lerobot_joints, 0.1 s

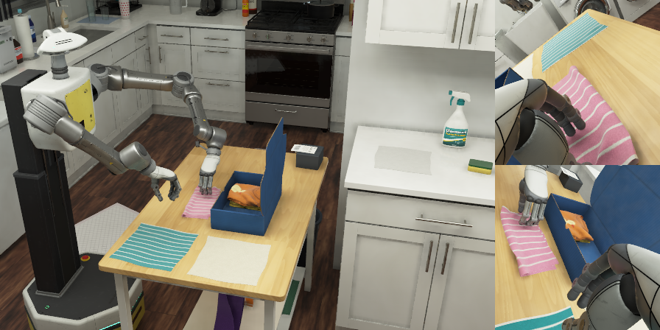R joints 107 78 -138 124 33 -12 67, 574 -270 172, 0 0 -100, 77 64 0, 22, tips 15 31 134, 25 70 135, 7 69 136, -11 70 131. L joints 72 44 -87 90 111 -39 -47, 634 68 29, -1 -2 -100, 2 100 -2, 42, tips 14 -22 134, 25 -80 136, 7 -80 135, -11 -81 131. Torso joints 740. Base. Camera 1264 -2031 1245, -19 87 -45, 98 21 0
{"right_j1.pos": 106.5, "right_j2.pos": 78.2, "right_j3.pos": -138.2, "right_j4.pos": 124.0, "right_j5.pos": 33.1, "right_j6.pos": -12.0, "right_j7.pos": 67.4, "right_grip.pos": 21, "right_thumb_x.pos": 15.4, "right_thumb_y.pos": 31.4, "right_thumb_z.pos": 134.5, "right_index_x.pos": 24.9, "right_index_y.pos": 70.1, "right_index_z.pos": 135.5, "right_middle_x.pos": 6.9, "right_middle_y.pos": 69.3, "right_middle_z.pos": 135.6, "right_ring_x.pos": -11.2, "right_ring_y.pos": 70.4, "right_ring_z.pos": 131.1, "left_j1.pos": 72.2, "left_j2.pos": 43.5, "left_j3.pos": -87.0, "left_j4.pos": 89.7, "left_j5.pos": 110.9, "left_j6.pos": -38.8, "left_j7.pos": -46.8, "left_grip.pos": 40, "left_thumb_x.pos": 13.9, "left_thumb_y.pos": -21.9, "left_thumb_z.pos": 133.8, "left_index_x.pos": 25.2, "left_index_y.pos": -79.8, "left_index_z.pos": 135.6, "left_middle_x.pos": 6.8, "left_middle_y.pos": -80.3, "left_middle_z.pos": 135.1, "left_ring_x.pos": -11.3, "left_ring_y.pos": -80.7, "left_ring_z.pos": 131.4, "t1.pos": 740.1, "forward.pos": 0.0, "left.pos": 0.0, "turn_left.pos": 0.0}

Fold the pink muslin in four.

{"right_j1.pos": 106.6, "right_j2.pos": 78.2, "right_j3.pos": -138.3, "right_j4.pos": 124.1, "right_j5.pos": 33.1, "right_j6.pos": -12.0, "right_j7.pos": 67.3, "right_grip.pos": 22, "right_thumb_x.pos": 15.0, "right_thumb_y.pos": 31.2, "right_thumb_z.pos": 134.5, "right_index_x.pos": 24.9, "right_index_y.pos": 70.2, "right_index_z.pos": 135.5, "right_middle_x.pos": 6.6, "right_middle_y.pos": 69.5, "right_middle_z.pos": 135.8, "right_ring_x.pos": -11.2, "right_ring_y.pos": 70.4, "right_ring_z.pos": 131.1, "left_j1.pos": 71.2, "left_j2.pos": 42.6, "left_j3.pos": -87.1, "left_j4.pos": 88.6, "left_j5.pos": 110.5, "left_j6.pos": -38.4, "left_j7.pos": -47.6, "left_grip.pos": 41, "left_thumb_x.pos": 14.2, "left_thumb_y.pos": -21.6, "left_thumb_z.pos": 133.8, "left_index_x.pos": 25.1, "left_index_y.pos": -79.9, "left_index_z.pos": 135.6, "left_middle_x.pos": 6.8, "left_middle_y.pos": -80.4, "left_middle_z.pos": 135.0, "left_ring_x.pos": -11.2, "left_ring_y.pos": -80.4, "left_ring_z.pos": 131.4, "t1.pos": 740.0, "forward.pos": 0.0, "left.pos": 0.1, "turn_left.pos": 0.0}
